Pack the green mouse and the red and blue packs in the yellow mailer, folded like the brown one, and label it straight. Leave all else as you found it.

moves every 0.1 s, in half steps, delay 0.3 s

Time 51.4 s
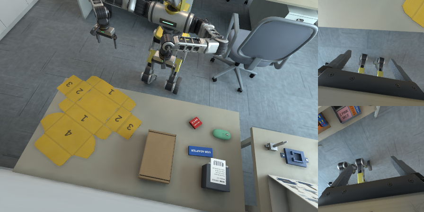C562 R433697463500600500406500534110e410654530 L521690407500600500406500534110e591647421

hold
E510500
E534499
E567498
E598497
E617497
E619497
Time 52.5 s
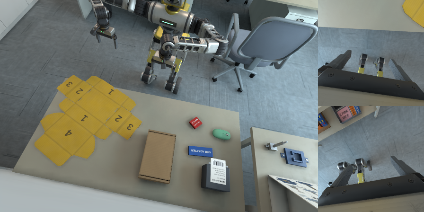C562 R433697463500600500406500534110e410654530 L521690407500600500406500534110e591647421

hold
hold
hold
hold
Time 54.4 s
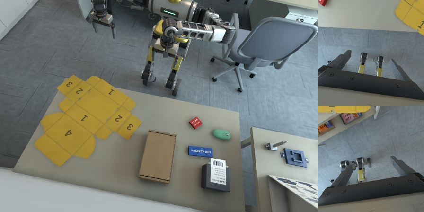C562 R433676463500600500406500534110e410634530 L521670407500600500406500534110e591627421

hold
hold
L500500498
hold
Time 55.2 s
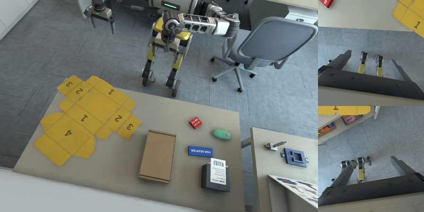C562 R433669463500600500406500534110e410626530 L521662407500600500406500534110e591618421

E433556
E435555
E456537
hold
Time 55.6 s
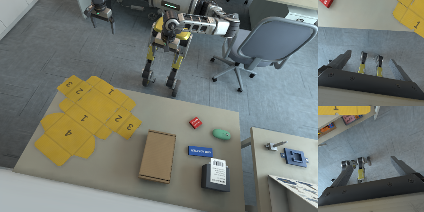C562 R433669463500600500406500534110e410626530 L521662407500600500406500534110e591618421

hold
hold
hold
hold
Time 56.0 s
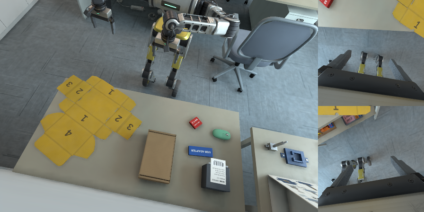C562 R433669463500600500406500534110e410626530 L521662407500600500406500534110e591618421

hold
B500500499
B501500494
B503500485
B506500474
R498500501 B508500465
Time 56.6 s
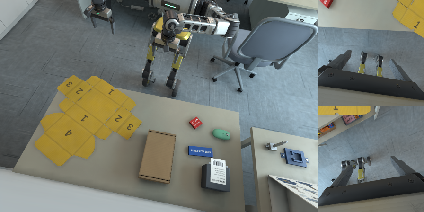C562 R433669463500600500406500534110e410626530 L521662407500600500406500535110e591618421

L498500501 B510500456
L498500501 B511499447
B513499440
R499500503 B514499434
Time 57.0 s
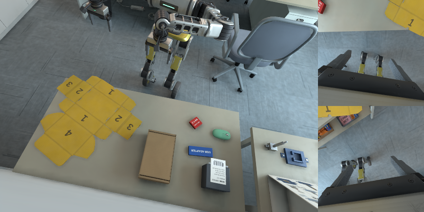C562 R428669469500600500409500541110e410626538 L512662406500600500409500541110e583618416

B515499429
L498500501 B516499425
B517499422
B517499421
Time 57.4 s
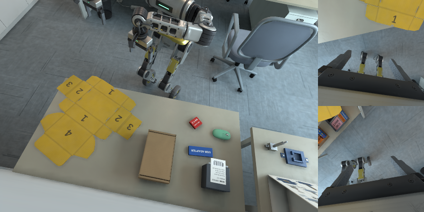C562 R418669485500600500418500557110e412626556 L489662408500600500418500557110e560618404

B517499422
B516499423
B516499426
B515499431
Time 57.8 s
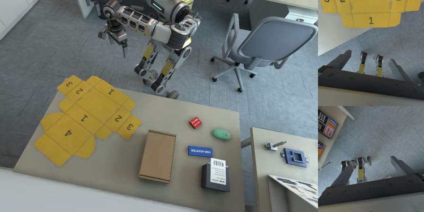C562 R408669511500600500436500577110e420626578 L456662418500600500436500577110e528618396

B514499436
B512499442
R500500500 B511499450
L501500498 B509499459
